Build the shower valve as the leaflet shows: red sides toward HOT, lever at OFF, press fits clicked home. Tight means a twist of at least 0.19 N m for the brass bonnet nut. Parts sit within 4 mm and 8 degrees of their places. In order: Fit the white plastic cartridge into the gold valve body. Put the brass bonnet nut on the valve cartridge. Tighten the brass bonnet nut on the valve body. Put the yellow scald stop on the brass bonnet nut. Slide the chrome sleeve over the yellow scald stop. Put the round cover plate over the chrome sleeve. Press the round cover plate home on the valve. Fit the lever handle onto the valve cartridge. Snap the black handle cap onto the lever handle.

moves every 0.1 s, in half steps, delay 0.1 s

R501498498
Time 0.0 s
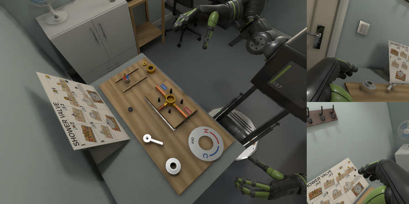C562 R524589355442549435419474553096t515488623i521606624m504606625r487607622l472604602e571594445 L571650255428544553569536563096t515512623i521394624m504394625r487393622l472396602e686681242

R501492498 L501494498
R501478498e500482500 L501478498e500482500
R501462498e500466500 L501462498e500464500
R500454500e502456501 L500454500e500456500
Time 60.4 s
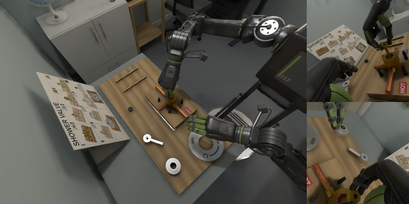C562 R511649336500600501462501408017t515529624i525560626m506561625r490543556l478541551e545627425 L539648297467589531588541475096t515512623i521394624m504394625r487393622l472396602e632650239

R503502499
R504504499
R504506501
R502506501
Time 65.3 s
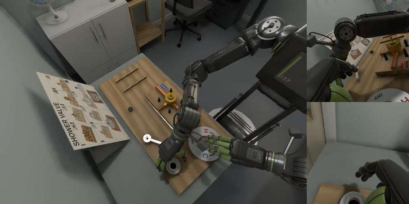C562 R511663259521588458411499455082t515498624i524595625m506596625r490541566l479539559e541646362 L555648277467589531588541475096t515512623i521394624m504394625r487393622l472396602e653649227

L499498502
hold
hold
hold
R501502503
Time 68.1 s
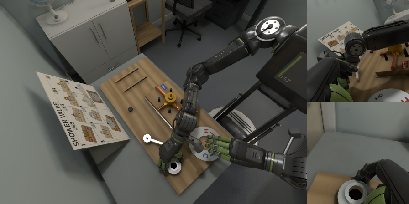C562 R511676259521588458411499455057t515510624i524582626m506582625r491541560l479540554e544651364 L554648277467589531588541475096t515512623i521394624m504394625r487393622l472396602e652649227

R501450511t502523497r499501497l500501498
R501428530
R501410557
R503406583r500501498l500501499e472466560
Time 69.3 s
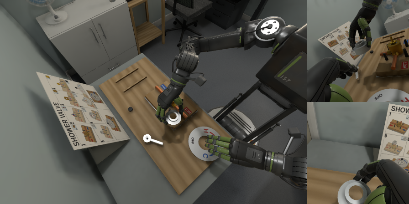C562 R510643309520588457411499455057t515510624i524582626m506582625r490542556l478542551e541639408 L554648277467589531588541475096t515512623i521394624m504394625r487393622l472396602e653649227

R504498606
R505498602
R505506583
R503518556
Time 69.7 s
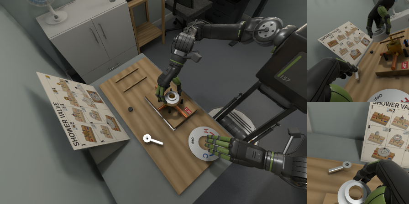C562 R510644332521588457411499455057t515510624i524582626m506582625r490542556l478542551e551630431 L554648277467589531588541475096t515512623i521394624m504394625r487393622l472396602e652649227

R503534530
R503546511
R502544501
R503532499
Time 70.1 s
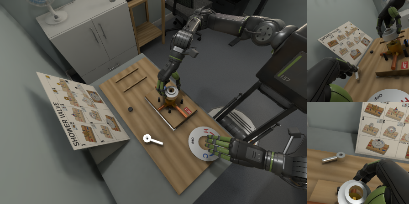C562 R510652337521588458411500455057t515510624i524582626m506582625r490542556l478542551e555627437 L554648277467589531588541475096t515512623i521394624m504394625r487393622l472396602e653649227

R502518501
hold
hold
hold
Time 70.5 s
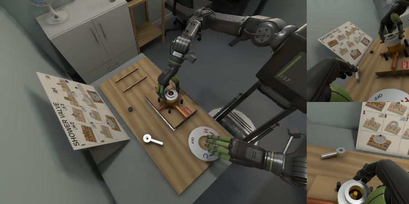C562 R510656337521588458411500455057t515510624i524582626m506582625r490542556l478542551e555627437 L554648277467589531588541475096t515512623i521394624m504394625r487393622l472396602e652649227

hold
hold
R503496497
hold
hold
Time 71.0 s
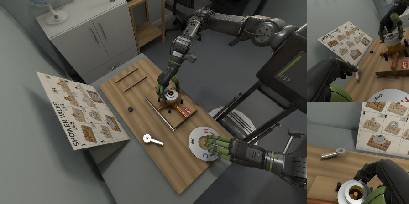C562 R510656337521588457411500455057t515510624i524582626m506582625r490542556l478542551e555628437 L554648277467589531588541475096t515512623i521394624m504394625r487393622l472396602e652649227

hold
R504500501
R504502501502500501500
R504504501
R503508499
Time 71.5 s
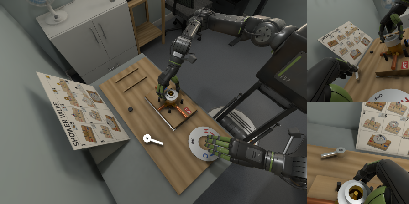C562 R510656337521588458411500455057t515510624i524582626m506582625r490542556l478542551e555628437 L554648277467589531588541475096t515512623i521394624m504394625r487393622l472396602e652649227

R503512499
R503512499
R502512501
R502510501
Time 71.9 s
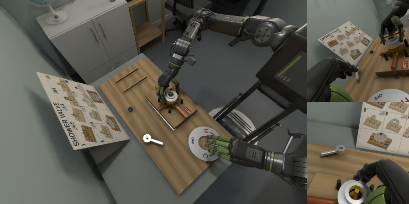C562 R510659337521588458411500455057t515510624i524582626m506582625r490542556l478542551e556629437 L554648277467589531588541475096t515512623i521394624m504394625r487393622l472396602e652649227

R504508499
R504504499
Rt503523497r500501500
R502498501
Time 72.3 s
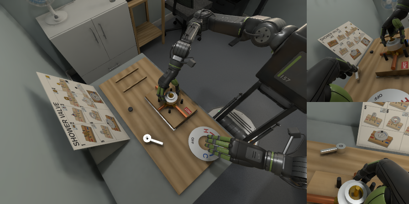C562 R511661337521588458411500455057t515510624i524582626m506582625r490542556l478542551e556629437 L554648277467589531588541475096t515512623i521394624m504394625r487393622l472396602e652649227

hold
hold
R503500499
R503502499t501517499i499491499m500492499
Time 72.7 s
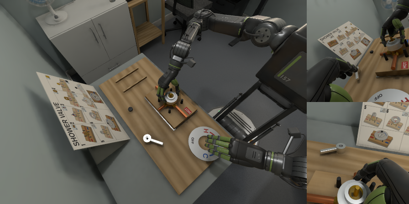C562 R510662337521588458411500455057t517510624i524582626m506582625r490543556l478542551e556629437 L554648277467589531588541475096t515512623i521394624m504394625r487393622l472396602e652649227

R503502499t500506500i500497500m500497500
R502502501t500499500i500501500m500501500
R504500501t500497500i500503500m500503500
Rt500496500i500505500m500505500
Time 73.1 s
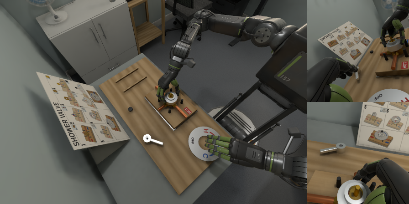C562 R510662337521588458411500455060t517508625i524583626m506583626r490543556l478542551e556629437 L554648277467589531588541475096t515512623i521394624m504394625r487393622l472396602e652649227

Rt499492500i499510500m500510500r500499502l500499501
R503496499t499495500i500507500m500507500r500498506l500498505
Rt499498500r500499504l500499504
Rr500499503l500499503
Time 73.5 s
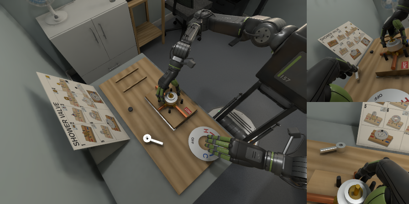C562 R510662337521588458411500455075t516501625i524592626m506592626r490541560l478540554e556629437 L554648277467589531588541475096t515512623i521394624m504394625r487393622l472396602e652649227

Rr500500502l500500502
R502486501
R502472501r500500502l501500502
R503460499r500500502
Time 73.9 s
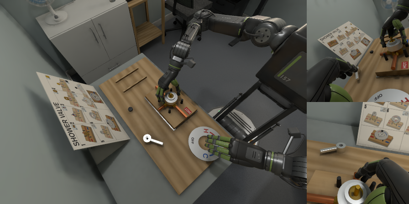C562 R510660337521588458411500455075t516502625i524592626m506592626r490541563l478540557e556629437 L554648277467589531588541475096t515512623i521394624m504394625r487393622l472396602e652649227

R504458499r500500502l501500502
R504472499r500500502
hold
R503496499r500499501l500499501
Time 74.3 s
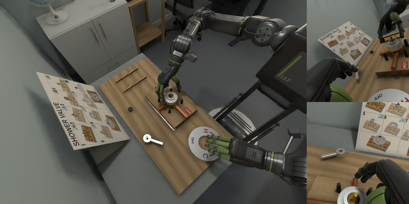C562 R510654337521588458411500455075t516502625i524592626m506592626r490541565l479540559e555627436 L554648277467589531588541475096t515512623i521394624m504394625r487393622l472396602e652649227

Rr500499501
hold
Li499500500m500507500r500502500
Li497500500m500533494r500520501l501508504
Li495500500m501556473r501552487l503537506
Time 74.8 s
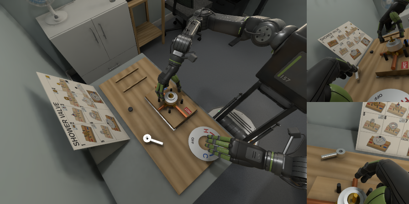C562 R510654337521588458411500455075t516502625i524592626m506592626r490540566l479539560e555628436 L554648277467589531588541475096t515512623i520394624m504405625r487398622l472397603e652649227

Li495500500m502552457r502563458l507561486
Lm502529460r502543447l506555457
Lm501509477r502515459l505528453
Lm501503491r501502485l501504471
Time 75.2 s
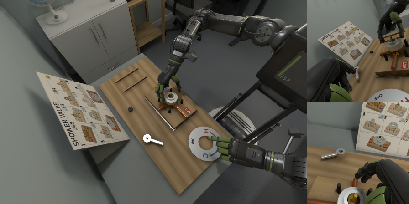C562 R510654337521588458411500455075t516502625i524592626m506592626r490540566l479539560e555628436 L554648277467589531588541475071t515512623i515395624m506456580r490460572l479462570e652649227

Lm500500494r500500498l500499491
Lr500500498l500499497
Lr500499497
Rt500499500i499501500m500497499 Lr500500498l500500499
Rt499495500i496506500m499478493 Lr500500499
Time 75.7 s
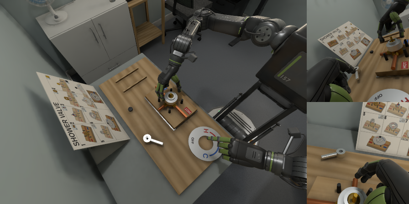C562 R510654337521588458411500455075t516502625i524592626m506591625r490540566l479539560e555628436 L554648277467589531588541475072t515512623i515395624m506456574r490460567l479461560e652649227

Rt500490499i494511499m498461477 Lr500500499
Rt500488498i493512498m499459462
Rt500491498i494508498m501474461
Ri497503499
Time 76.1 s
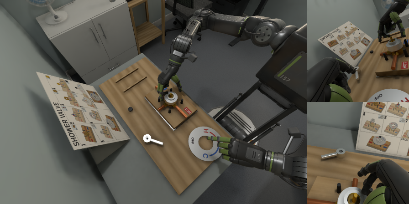C562 R510654337521588458411500455070t515490623i516605624m505546589r490540566l479539560e555628436 L554648277467589531588541475072t515512623i515395624m506456574r490460566l479461560e652649227

Rm501497489
Rt500499500m501499494
Rm500500495
hold
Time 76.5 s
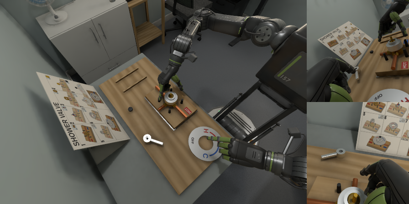C562 R510654337521588458411500455071t515488623i515606624m506543577r490540566l479539560e555628436 L554648277467589531588541475072t515512623i515395624m506456574r490460566l479461560e652649227

hold
R506498489502490501500t500516502i500490502 L508506501499492497500t500490501i500516501
R510498476505476504500t500517499i499489502 L513516504495480496500t500488501i500517498
R516498451507452511500t500516497i500488501 L522534509490458491500t500487501i500515496
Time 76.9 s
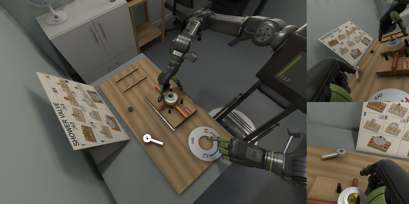C562 R511654336523589460413500450061t515495624i515600625m506544574r490540566l479539560e553631433 L555649277467590528589540479062t515507624i515404625m506456574r490460566l479461560e653650228

R523496428508432515500t500511490i500489494 L530546512487438487500t500490497i501514483
R531496411507416519500t501511484i500490490 L534554513487422483500t500489491i501512485
R536496400505404523500t501510487i501488483 L537560514486408479500t501487483i501510489
R538504395500396525500t501510491i501490487 L537562514488408477500t500490485i500502497
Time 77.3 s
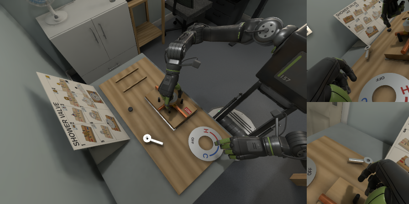C562 R516654320528594479452495412036t516513612i515584618m506544574r490540566l479539560e542641411 L561660279470595504593529521036t515491619i516423609m506456574r490460566l479461560e646660238

R540516395494396525500t500504497i501490492 L534560513492420479500t501490490i501503499
R542536396490396526500t500504499i500497498 L526554510495446484500t499494501i501509497m500500499r500500499l500500499
R542556396486396525500t500499500 L515540505497474491500t500498499i500502500m500501500r499500500l501500500
R539566399481400519500t500503499i500497499m500500499r500500499l500500499 L508524501499490496500t501493498i501506499m500500499r500500499l500500499
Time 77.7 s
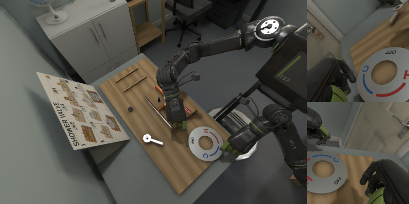C562 R524660298520598494529488405024t516520607i516574608m506544574r490540566l479539560e538644380 L567673281484598488575520563022t516480609i517430606m506456574r490460566l479461559e638666250

R537566405479408512500t500501500i500499500m501500500r499500500l501500500 Lt502484493i502512496m500500497r500500497l500500498
R530556421482420511500t500503499i501495498m500500499r500500499l500501499 Lt500500499i500499500m500500501r501500500l500500501
R522536444485442508500t501500500i500500501m500500501r500500501l500500501 Lt500504501i499494502r500500501l500500501
R515518467491464503500t500502499i500496499m500500499r500501500l500500499 Lm500500502
